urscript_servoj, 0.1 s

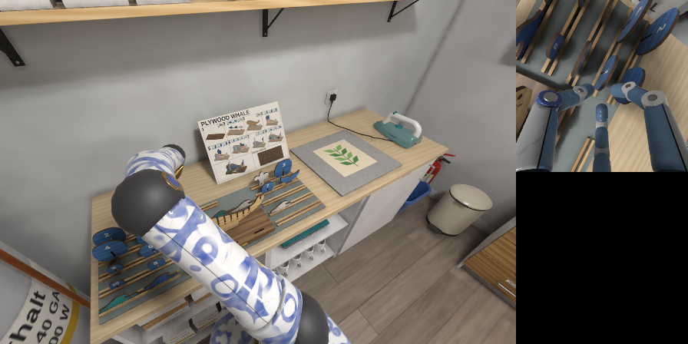R joints -42 44 -47 93 63 71 -28, 549 201 125, -1 45 -89, 100 0 -1, 26, tips 0 -21 147, 18 11 146, -18 10 146. Torso joints 520. Base. Camera 12 110 731, 64 -36 -68, -50 -87 0
servoj([-0.7348, 0.7616, -0.8235, 1.6229, 1.1033, 1.2324, -0.4834])
rq_move(208)
set_thumb([0.000, -0.021, 0.147])
set_index([0.018, 0.011, 0.146])
set_middle([-0.018, 0.010, 0.146])
set_torso([0.520])
set_base([0.000, 0.000, 0.0000])

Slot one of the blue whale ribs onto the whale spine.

servoj([-0.7063, 0.7941, -0.7779, 1.6071, 1.1652, 1.2146, -0.5048])
